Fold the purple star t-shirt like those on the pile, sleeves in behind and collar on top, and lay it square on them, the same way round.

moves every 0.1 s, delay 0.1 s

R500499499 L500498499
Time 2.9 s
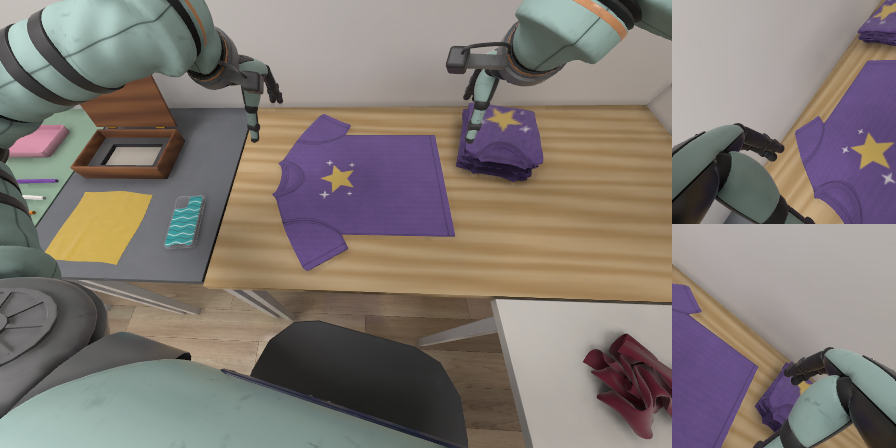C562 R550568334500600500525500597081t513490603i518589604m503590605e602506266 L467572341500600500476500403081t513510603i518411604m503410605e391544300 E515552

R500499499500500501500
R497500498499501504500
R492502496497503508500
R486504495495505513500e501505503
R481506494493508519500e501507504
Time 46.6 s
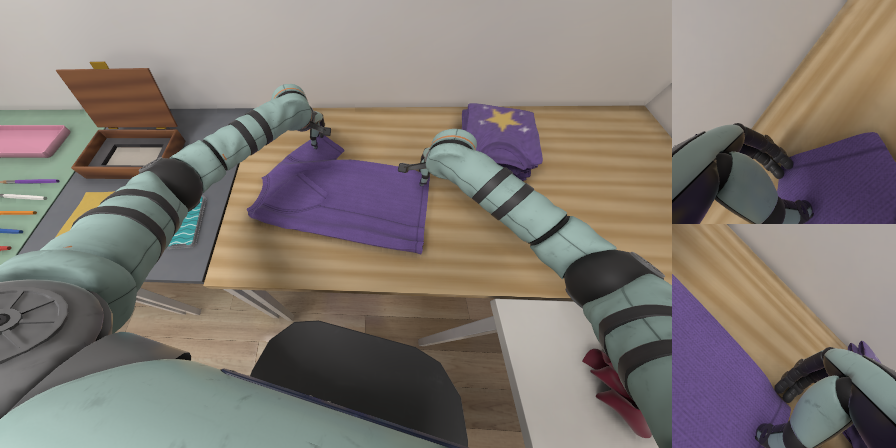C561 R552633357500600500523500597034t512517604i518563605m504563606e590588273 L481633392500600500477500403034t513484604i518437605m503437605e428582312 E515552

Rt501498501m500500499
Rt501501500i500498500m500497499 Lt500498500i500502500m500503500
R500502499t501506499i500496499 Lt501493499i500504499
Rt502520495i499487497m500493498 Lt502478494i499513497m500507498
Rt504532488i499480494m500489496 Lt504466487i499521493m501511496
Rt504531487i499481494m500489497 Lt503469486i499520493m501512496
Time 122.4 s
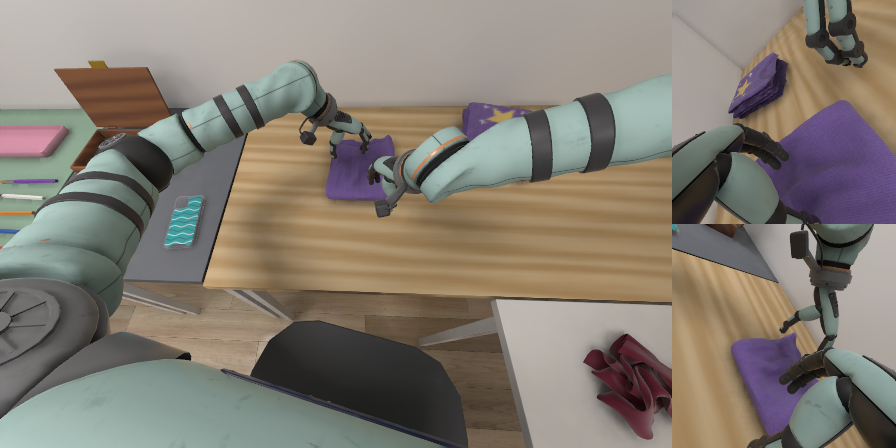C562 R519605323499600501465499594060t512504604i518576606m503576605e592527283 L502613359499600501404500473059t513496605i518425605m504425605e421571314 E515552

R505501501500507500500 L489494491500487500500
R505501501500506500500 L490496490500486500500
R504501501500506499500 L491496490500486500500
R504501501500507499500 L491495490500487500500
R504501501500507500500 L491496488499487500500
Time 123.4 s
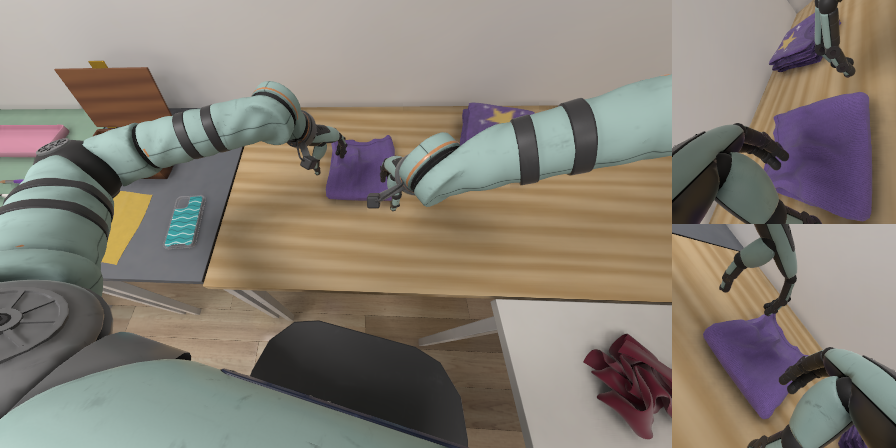C562 R524608326500600501489499599060t512504604i518576606m503576605e590528285 L491610348500600501431501428060t513497605i518425605m504425605e405568308 E515552

R504500502500506500500 L492497486500487500500
R503500501500506500500 L492498486500487500500
R503500501500505500500 L494498486499488500500
R503500501500504500500 L495498488499490501500
R502500501500504500500 L496498490500493501500
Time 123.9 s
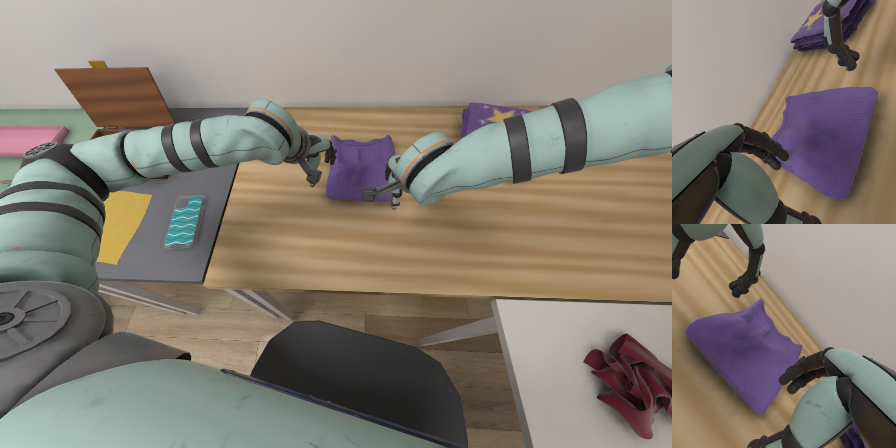C562 R525609327500600500500500600060t512504604i518576606m503576605e588528285 L487609341500600500450500413060t513497605i518425605m504425605e402568306 E515552

R501499501500503500500 L497498493500495500500
R501499499 L499499496500497500500
L500499498
hold
hold
R501500502502499500500t500507500i500496500m500494500 L502500499501499500500t500495500i500506500m500506500
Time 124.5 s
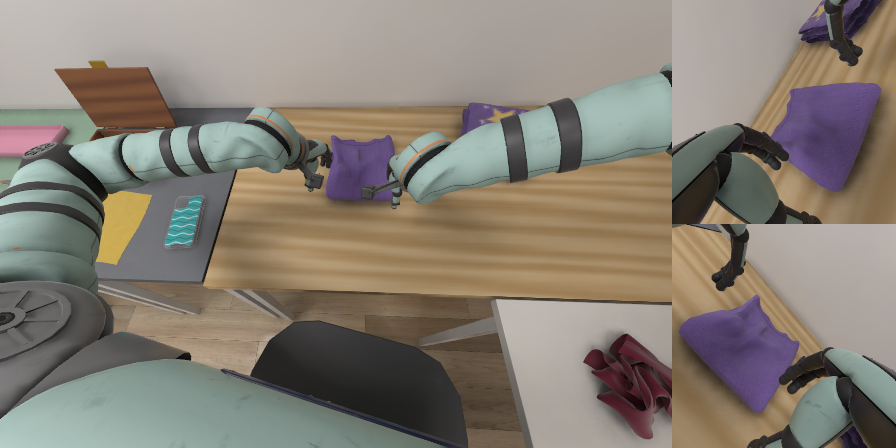C562 R526609328500600500504500600060t512504604i518576606m503576605e588528286 L486609339500600501456500410060t513497605i518425605m504425605e402568306 E515552

R501502506503499500500t500512500i500490500m500489500 L504502499502497499500t500489500i500512500m500511500
R501504509503498500500i500489500m500488500 L505504499503495499500t500488500i500511500m500511500
R501506510504497500500t500504500i500491500m500495500 L506505499504494499500t500495500i500503500m500501500
R502507510505496500500t500503500m500497500 L505506499505494499500t501484497i500510498m500505498
R502507509505496500500t501508499i500495499m500497499 L505507499505494498500t500498500i500502500m500502500
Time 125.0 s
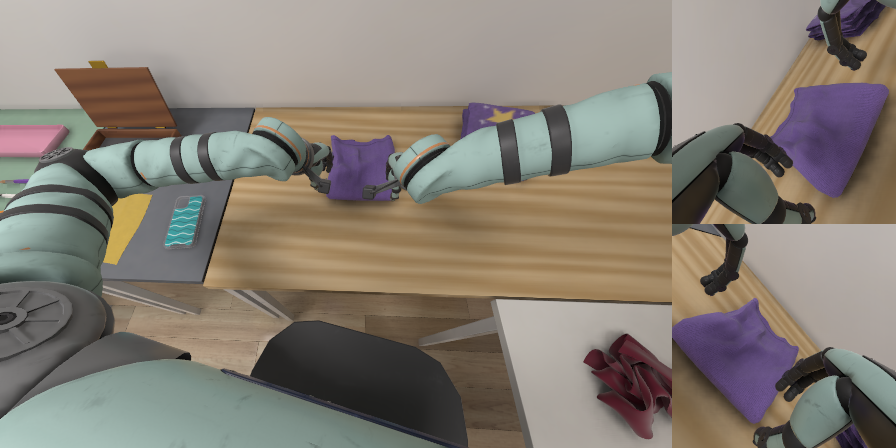C562 R526611332500600505500495600038t512514604i518565606m503564605e588531286 L488611339501600505462505407039t513486605i518435605m504435606e404571306 E515552

R501507508505497500500t500501500i500499500m500498500 L505508499504494498500t500492498i500507499m500506499e507510500
R501508507506497500500t500499500 L504508500504494498500t500505501i500497501m500500501
R501509506506496501500t500498500 L503509500505494499500t500504501
R501510504505496501500t500499500 L502509500505494499500
R501510502504498500500 L502509500504496499500
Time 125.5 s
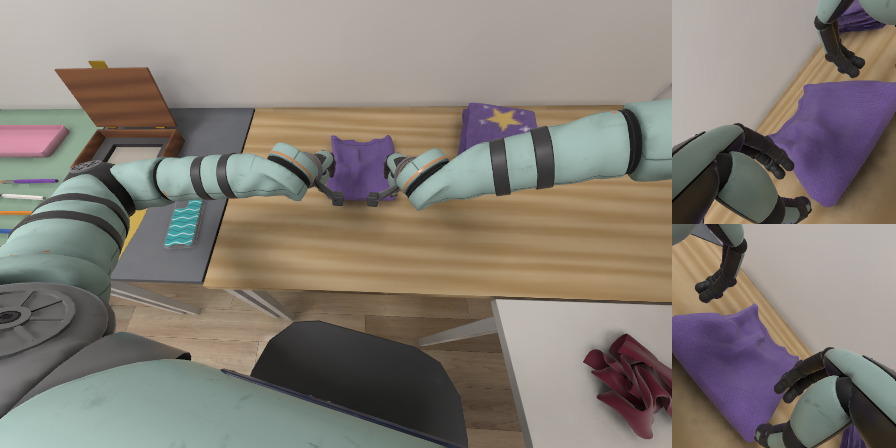C562 R526616337499599514493486599034t513516604i518562606m503562605e590539286 L490617340503599514474514405031t513482604i518439605m504438605e408577305 E515552

R500510501503499500500 L501510500503498499500
R500511501503499500500e498511501 L500511500502499499500
R500511501e498510501 L500511500502500499500
R500509500502500501500e498510501 L500510500502500500500
R501507499e500509500 L500507500
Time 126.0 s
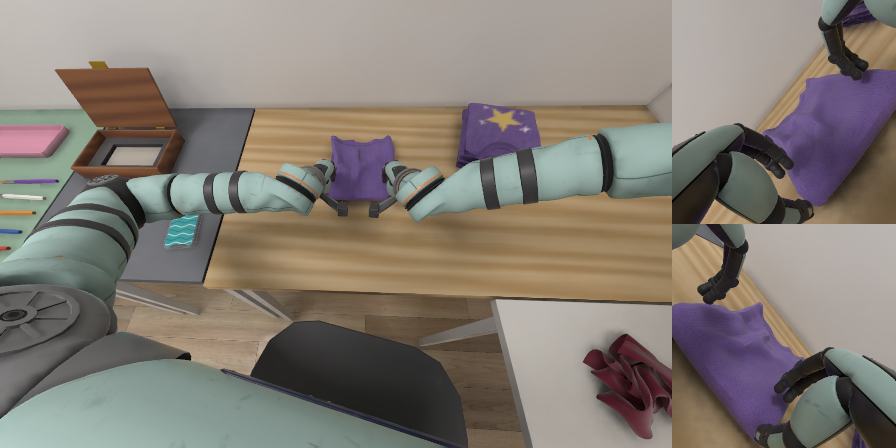C562 R526623339499598520491480598034t513516604i518562606m503562605e589545287 L490623341504598519478519404034t513484605i518437605m504437606e409583303 E515552

R501503499
L500499499
L500499499
hold
R500499499
R500500499 L501500499
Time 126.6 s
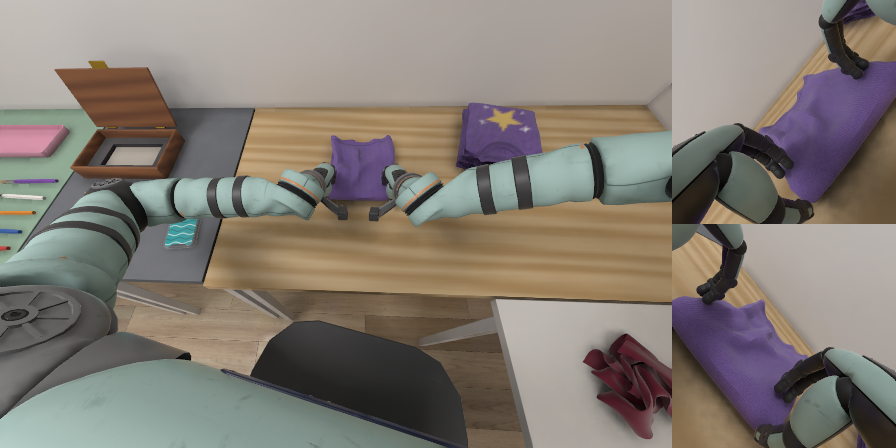C562 R526625339498598521491479597034t513516604i518562606m503562605e589547287 L490626341504598520478520405034t513484605i518437605m504437606e409584303 E515552

R500502499 L501502499501500499500
R499504498 L501503499
R499504498 L501504499
R499503499 L501504498
R499504499 L501504498
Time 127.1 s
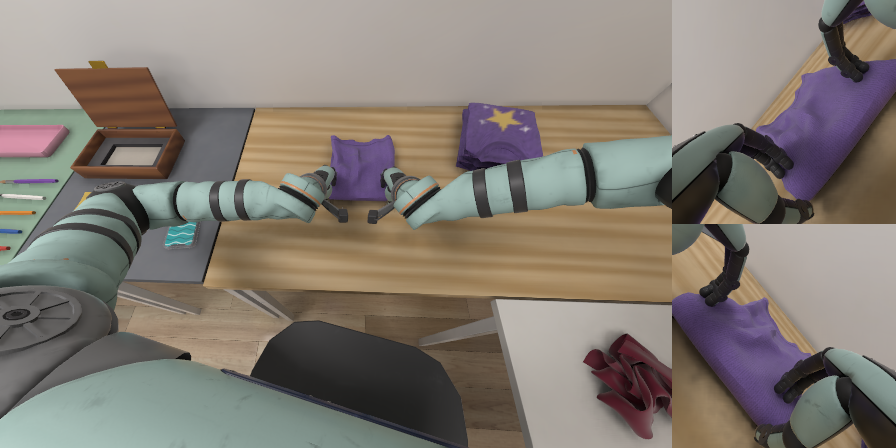C562 R526628339498598521491479597034t513516604i518562606m503562605e589549287 L491628341505598520478521405034t513484605i518437605m504437606e409585302 E515552

R500504499 L501504499
R500504498 L501504499
R499504498 L501503498
R499503499500501499500 L501502498
L501501499
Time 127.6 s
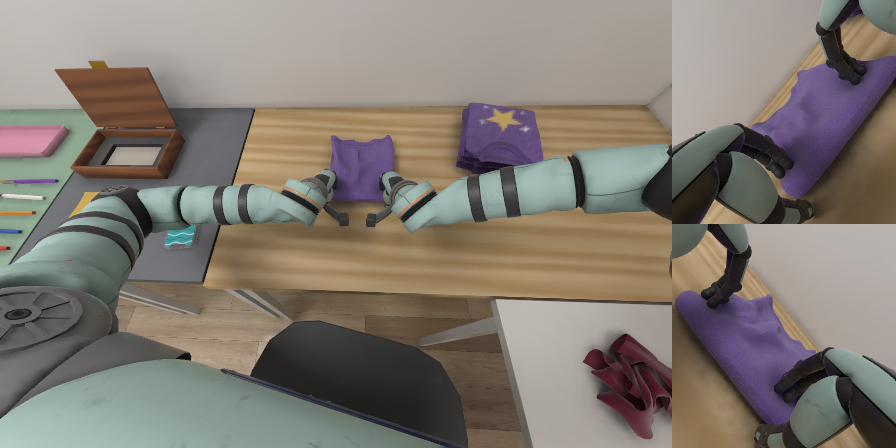C562 R525631339498598521491479597034t513516604i518562606m503562605e588552287 L491631341505598520478521405034t513484605i518437605m504437606e409586301 E515552

R500499499500500500500m500501500
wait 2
Ri500500499
hold
R500500499 L500499499
L500500499
Li500501500
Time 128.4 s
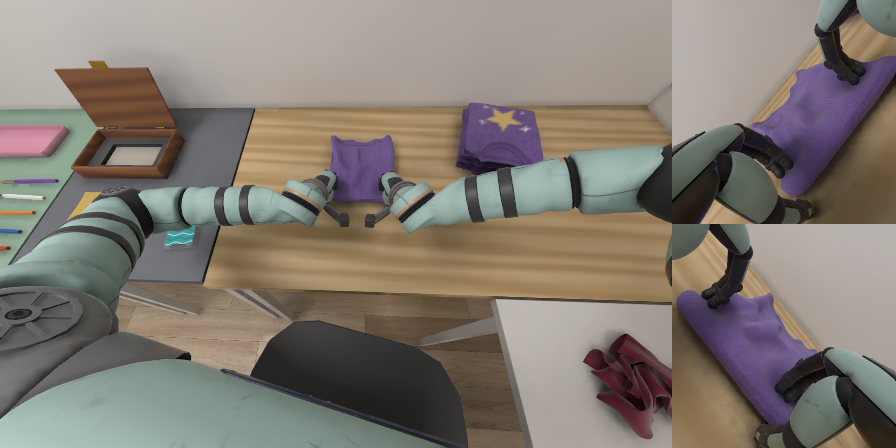C562 R525631339499598521491479597034t513516604i518563605m503563605e588552287 L491631341505598521478521405034t513484605i518437605m504437606e410587301 E515552

R501500499 L500500500
L500501500
R500501500
R500501500i500500501m501500500
hold
hold
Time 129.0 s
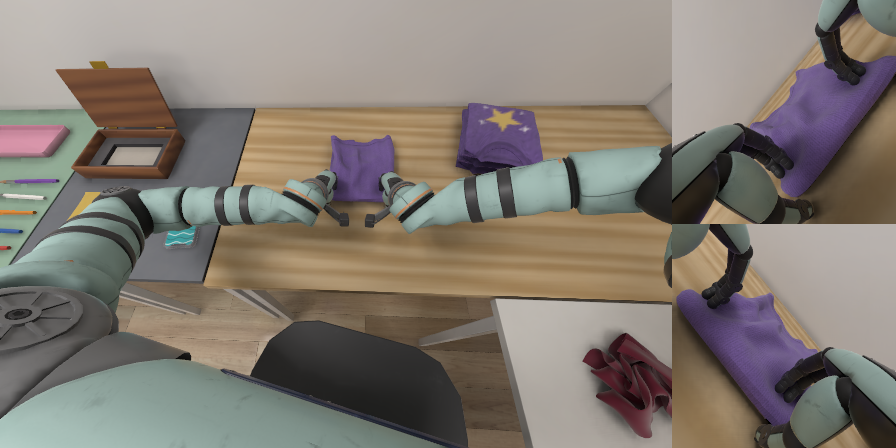C562 R525631339499598521491479597035t513516604i518563605m504563605e588553288 L491631342505598520478521405034t513484605i518438605m504437606e410587302 E515552

Ri500499500m500499499 Lt499500500i500501500m500501500
Rt500501500i500498500m499499500 Lt500496499i500503499m500502499
Rt501511498i500492498m500496499 Lt501487497i500509498m500505498
Rt502524493i499484495m500492498 Lt502478494i499514497m500508498
Rt504535486i499476491m500488496 Lt502477492i499515496m500508498
R500500498t503529487i499479493m500488497 L501499498t503472487i499520493m500511497
Rt502518492i500485495m500491498 L501500498t502483493i500515495
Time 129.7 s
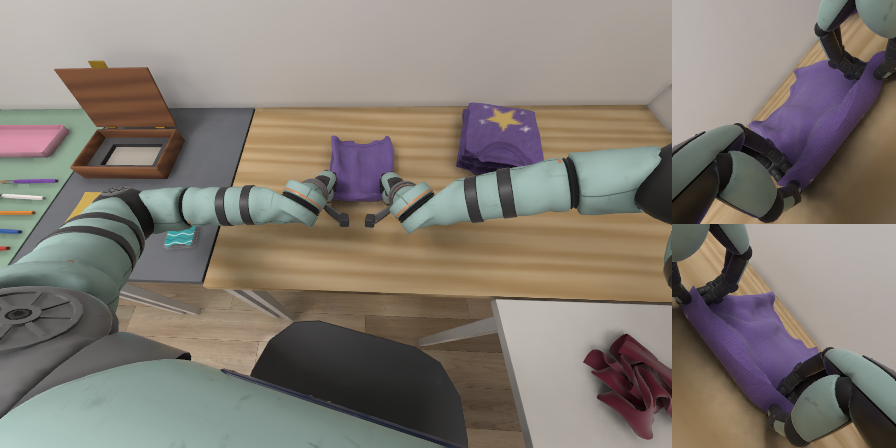C562 R525632339499598521491479597005t514536599i517551602m504554602e588553287 L491632341505598520478521405005t514464600i517448603m504446603e410587301 E515552

Rt501512495i500487496m500494499 Lt501492498i500511497m500504500
R501501499t501507498i500490498m500496500 Lt500497500i501509498
Rt500503500i500493499 L500501500t499500501i500507499m500502501
Rt500501500i500495499m500497500 Lt499501501i500505499
Rt499500501i500496500m500498501 Lt499502501i500504499m500500501
Rt499499501i500498500m500499501 Lt499502501i500503500
Rt499499501i500499500 Lt499502501i500502500
Rt499497501i501502500m500501500 Lt499504501i500499500m500498500
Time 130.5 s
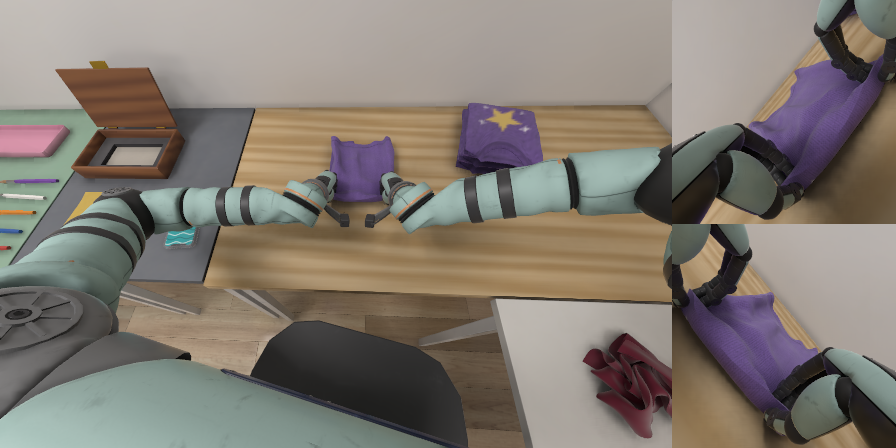C562 R525632340498598521491479597007t513531603i517549605m503552605e588553288 L491632342505598521478521405007t514468603i517449605m504449605e410587301 E515552

Rt499494501i501505501m500503501 Lt499507501i500497500m500496500
R500501499t500494501i501505501 Lt499507501i500496501
Rt500495501i500505501m500503501 L500501500t499506501i500496501m500497501
Rt500496500i500505500m500503500
Rt500499500i500505501 Li501496501
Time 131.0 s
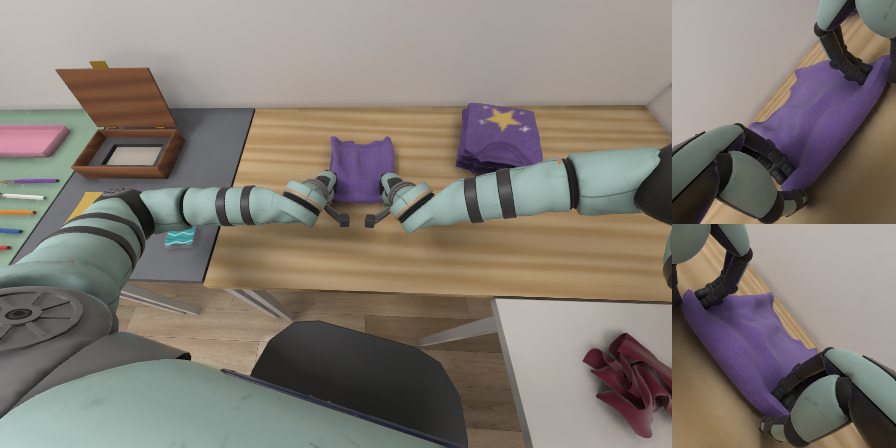C562 R525632340499598521491479597017t513524605i518553605m504554605e588553288 L491632342505598521478521405016t513474604i517446605m504445605e410587302 E515552

Rt500501500i500503501 Lt500503501i501498501m500501500
Rt500507499i500498500m500499500 Lt500496499i500502499m500502499
Rt502519493i500489496m500494498 Lt501486496i499510497m500505498
R501500500t503530486i499481492m500489496 Lt502478491i499515495m500508497
Rt503525488 Lt502481492i499514495
R500500498t504524487i499482492m500491497 Lt503476487i499520491m500509496
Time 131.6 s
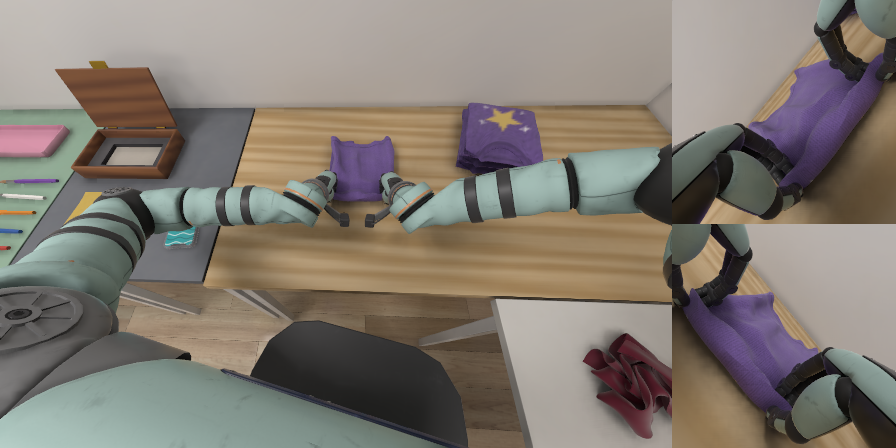C562 R525632340499598521491479597004t513535601i517550604m504552604e588553287 L491632342505598521478521405004t514465602i517449604m504449604e410587301 E515552

Rt504525485i500480491m501490496 Lt503475485i499521490m500509496
Rt505526485 Lt503474485i498522490m501510496
Rt505526484i502479490m501489496 Lt503474484m501510496
Rt503527484i498479490 Lm501511495
Ri498478490m500489496 Lt503473484i497523489
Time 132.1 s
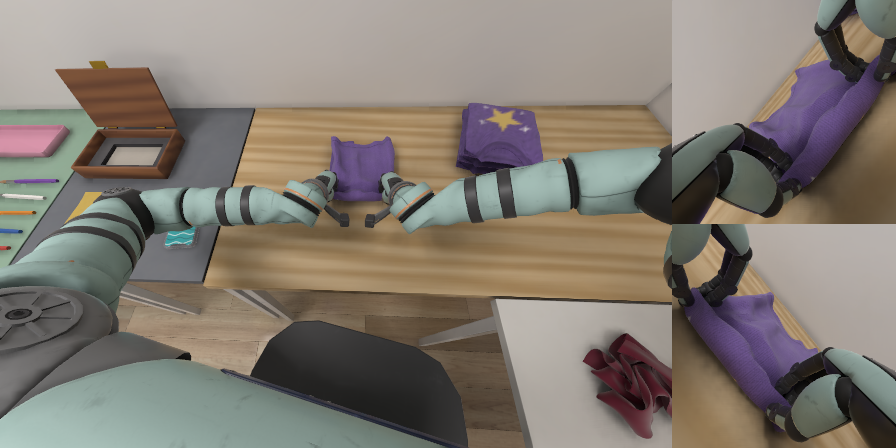C562 R525632340499598521491479597003t515536602i519550604m504551604e588553287 L491632342505598521478521405001t515464602i519449604m504450604e410587301 E515552

R500501499m500489495 L500502499
Rt504528483m500488495
Ri500477489 Lt503473483i498524488m499511495
hold
Rt504529483
Rm499488495 Lm501511495
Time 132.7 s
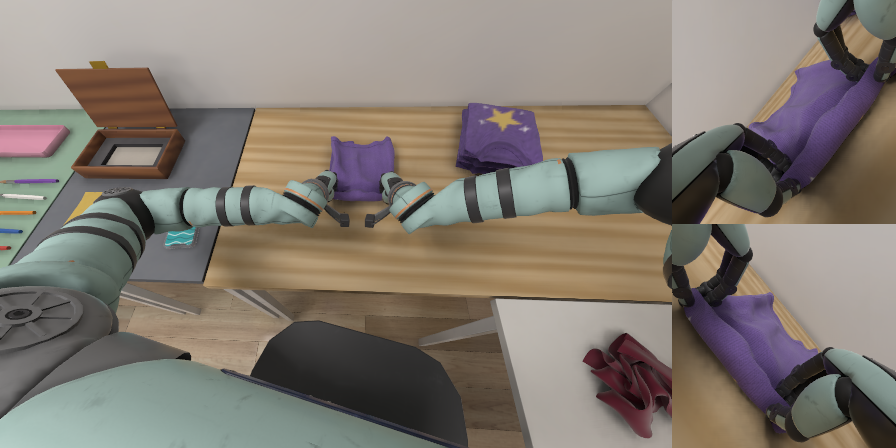C562 R525632340499598521491479597002t514535602i518549605m505550604e587553288 L492632342505598521478522405001t514463602i518449605m502451604e410587301 E515552

Rt504530482 Lt504472483
hold
Ri498477488m501487494
hold
Lm502512495
hold
R500499499 L499500499i498525488m501512494
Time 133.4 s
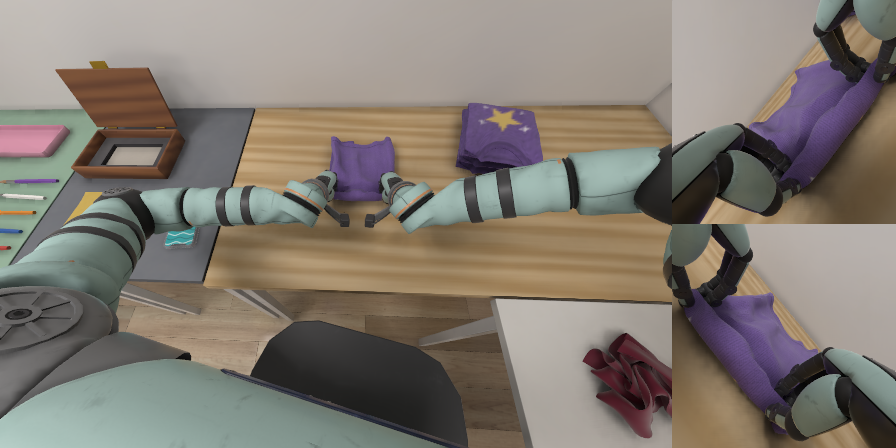C562 R525632340498598521491479597002t514535602i519549605m503550605e587553288 L492632342505598521478522405001t514463602i518449605m504451605e410587301 E515552

R500497499 L499497499
R501494500 L500494500
R501490500 L500490500
R500486500 L500486501t503471482m500512494
R500484501 L500483501
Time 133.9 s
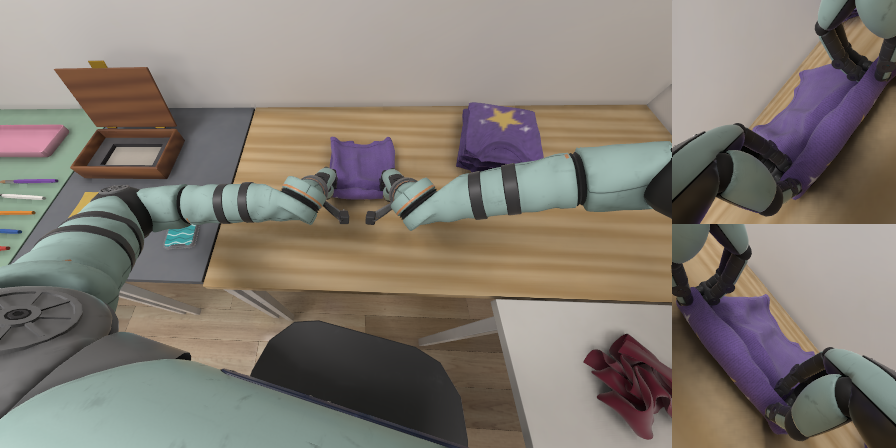C562 R525629339499598521491479597002t514535602i519549605m503549604e588551287 L491629342505598520478521405000t514464602i518450605m504452605e410586301 E515552

R500483502 L500482502
R500482503e501485500 L500481502i498525487
R500481503i497476488e500484500 L500481503
R500480504e500486500 L500480504
R500480505501500500500t504531481e502487499 L500480505t504471482
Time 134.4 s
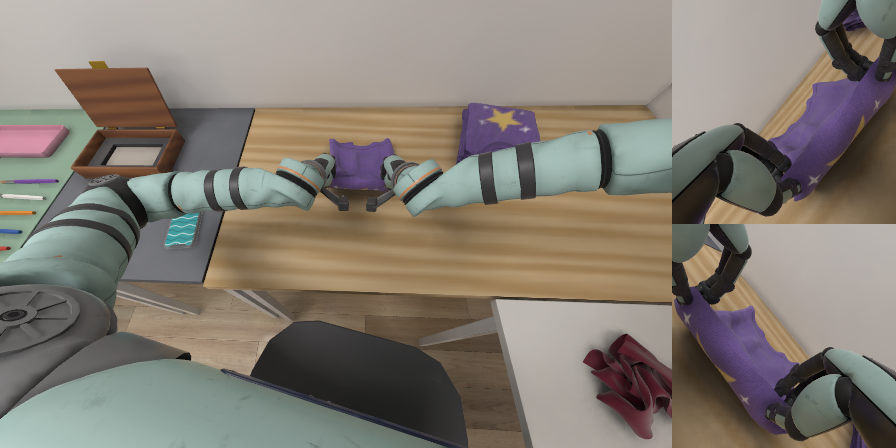C562 R525619342498598521491479597002t514535603i519549605m503549604e589544287 L491619344505598520478521405000t514464602i518450605m504452605e409582303 E515552

R501480506e501487499 L501480506501499500500
R501480507501500501500e500487499 L501480507
R500481507 L501481507501500500500
R500481507501500500500 L501480507
R501480507 L501480507501500500500
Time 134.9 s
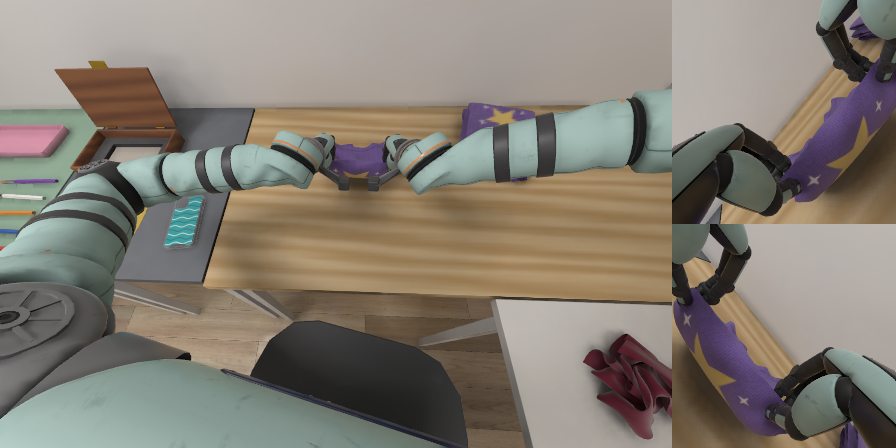C562 R525609346498597522491478597002t514535603i518549605m503549604e589537286 L491609348505597522479522405000t514464602i518450605m504452605e410577306 E515552

R502480507501500500500 L501481507e502488506
R502481507 L501481507501500500500
R502481506501500500500 L502480507502500500500
R502480507502500500500 L503481507
R503481508 L503481508501501499500
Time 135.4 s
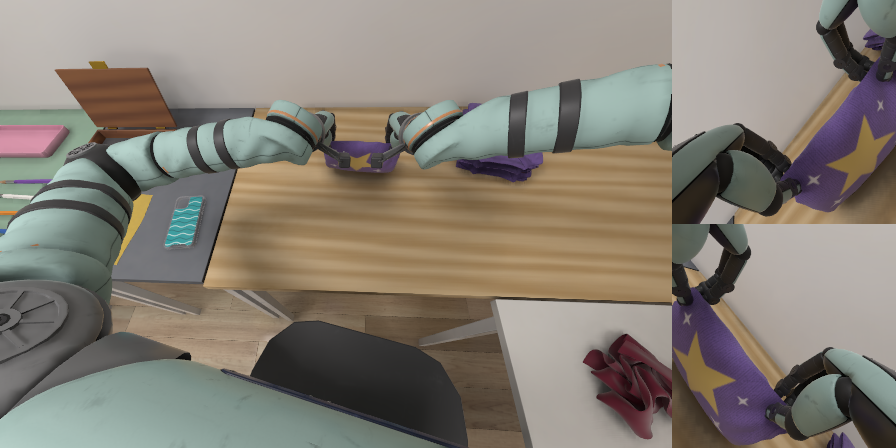C562 R526599350498597524491476597002t514535603i518549605m503549604e589531285 L492599353505597524479524405000t514464602i518450605m504452605e411572309 E515552

R504481508502501500500e499489498 L503481509502501499500
R503481508502501500500 L503480510
R503480508502501500500 L503480510502500500500
R503481508 L504481509502501500500
R503481508502500500500 L504481508502501500500
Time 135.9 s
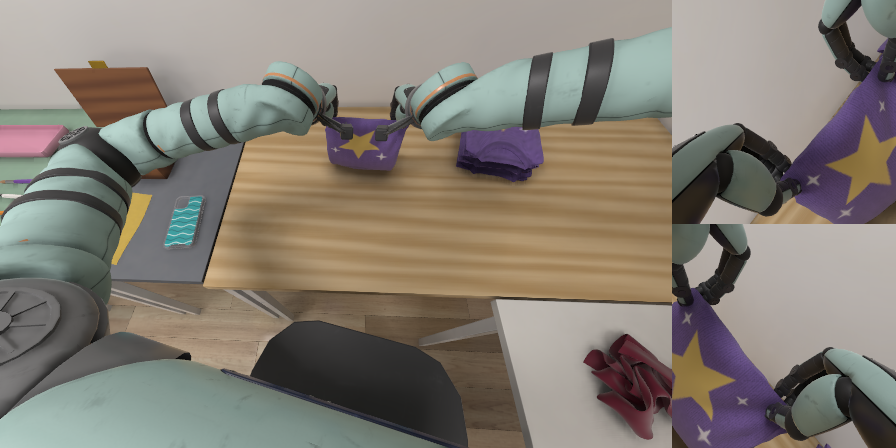C562 R528589356498596527493473596002t514535603i518549605m503549605e589525284 L493589359506596526478527406000t514464602i518450605m504452605e413567312 E515552

R503481506 L503481507502500499500
R503481504502501500500 L502481505502500499500
R503481503 L502481503502501500500
R502481501502501500500 L502481501502501500500
R503481500502500501500e501491497 L503481499502500499500
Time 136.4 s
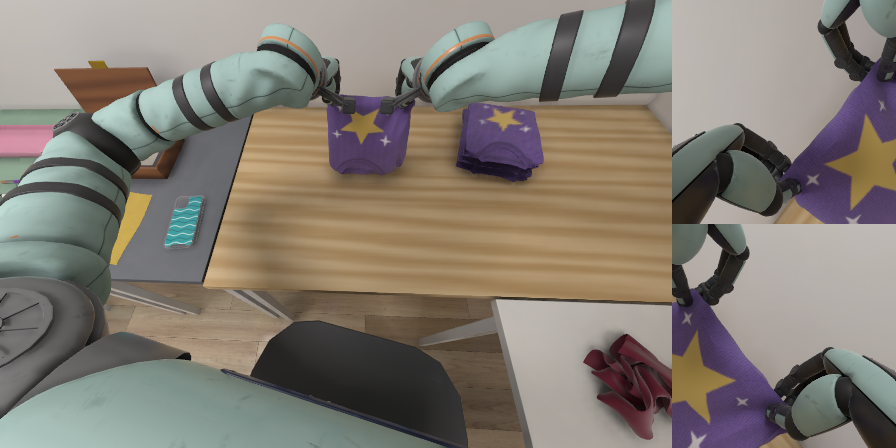C562 R529579359498595530493470595002t514535603i518549605m503549605e589520282 L495580362507595529477530408000t514464602i518450605m504452605e414562314 E515552

R504482498502500501500e503491494 L504481498
R506482497502500500500e504491494 L506481497502499500500
R508482497502499500500 L508482496502499500500
R510482497502499500500 L510482496502500499500
R511482496502500500500 L511482496502500499500
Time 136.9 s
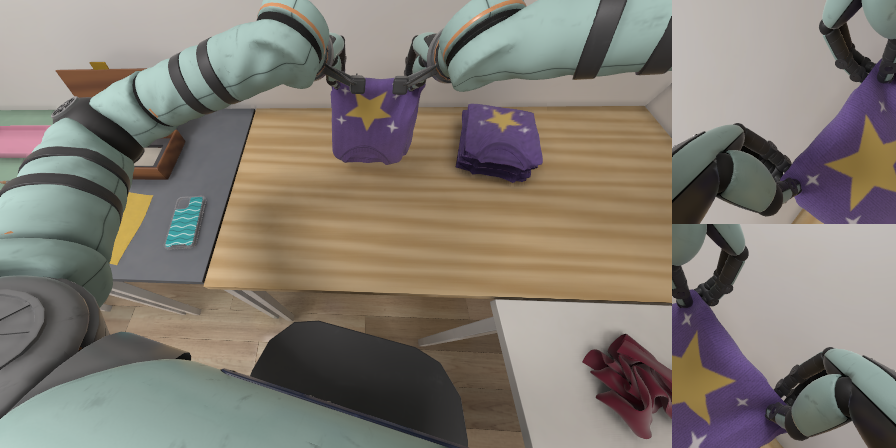C562 R532570359497594533493467594002t514535603i518549605m503549605e592515279 L498570362508594532478533408000t514464602i518450605m504452605e418558316 E515552

R511483496 L511483495
R511484496501500500500 L511484494502500500500
R511486496502500500500 L510486495
R509488496 L509488496501499500500
R507490496501499500500 L508490497
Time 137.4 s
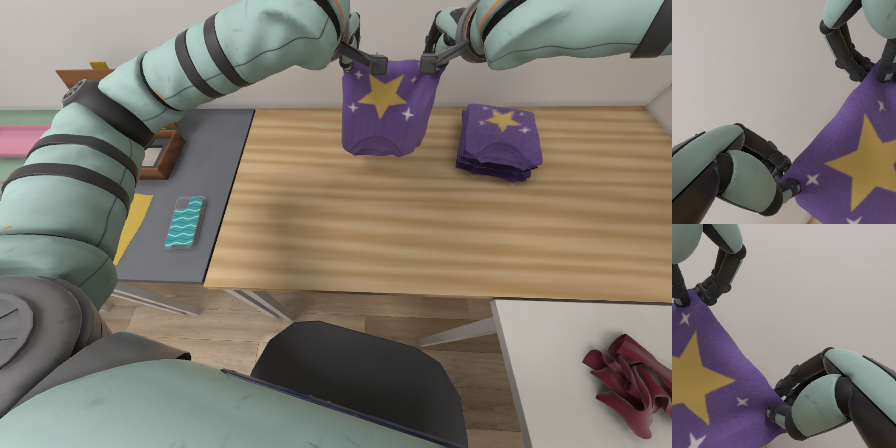C562 R538562358497593536493464593002t514535603i518549605m503549605e597512274 L504563360508593535478536409000t514464602i518450605m504452605e423554319 E515552

R506492497 L505491497501500499500
R503494498 L503494497
L501497498501500500500
hold
hold
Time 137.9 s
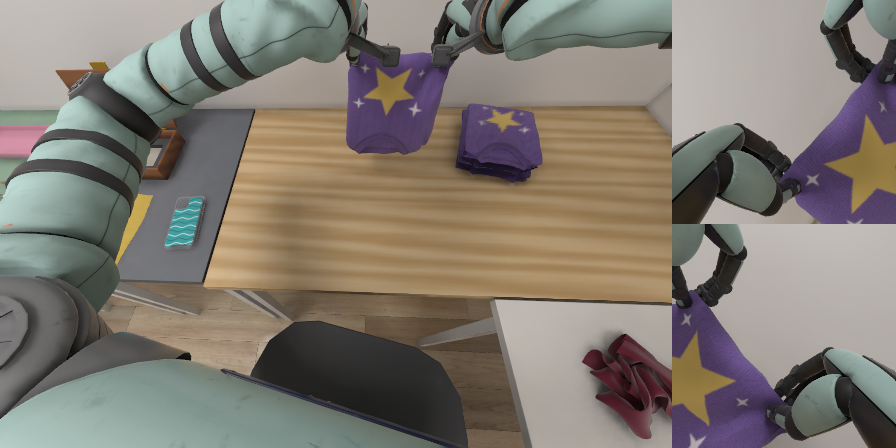C562 R540560357497593537492463593002t514535603i518549605m503549605e599511272 L506560360508593536479537410000t514464602i518450605m504452605e426553320 E515552

hold
hold
hold
hold
hold
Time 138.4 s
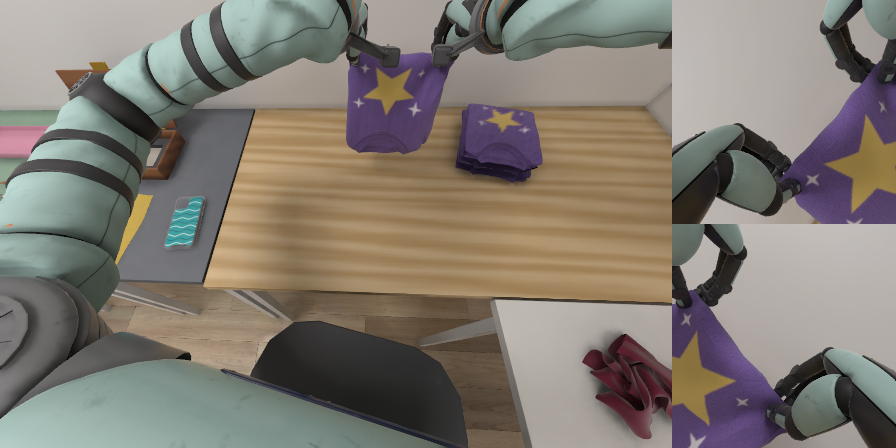C562 R540560357497593537492463593002t514535603i518549605m503549605e599511272 L506560360508593536479537410000t514464602i518450605m504452605e426553320 E515552

hold
hold
hold
hold
hold
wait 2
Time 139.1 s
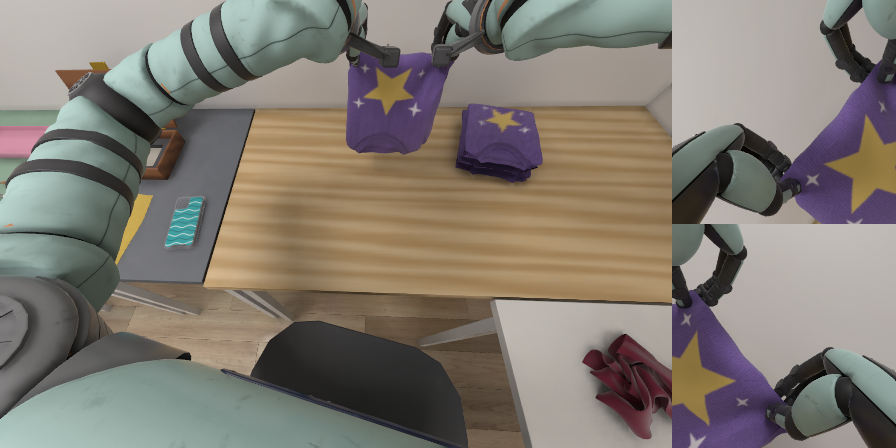C562 R540560357497593537492463593002t514535603i518549605m503549605e599511272 L506560360508593536479537410000t514464602i518450605m504452605e426553320 E515552

L500497498
R500497498e499500500 Le500497502
Re500502500 L500497499
Re501506501 Le502504504
R500497499e501507501 L500497499e503506505
R500497499e501509501 L500497498e504508507
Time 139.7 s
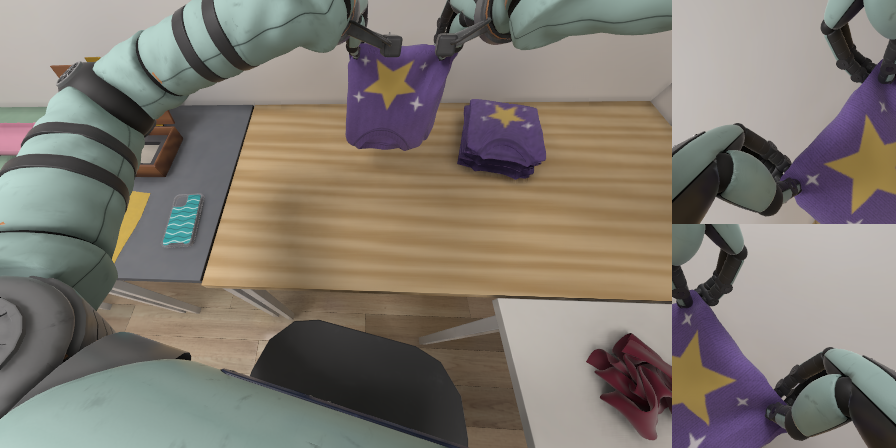C562 R540557356497593537492463593002t514535603i518549605m503549605e599509270 L505557359508593536479537410000t514464602i518450605m504452605e426550320 E515552

Re502510501 Le504508508
Re502512501 Le505509509
Re502513501 Le505509509
Re502515502 Le505509509
Re502515502 Le505508509
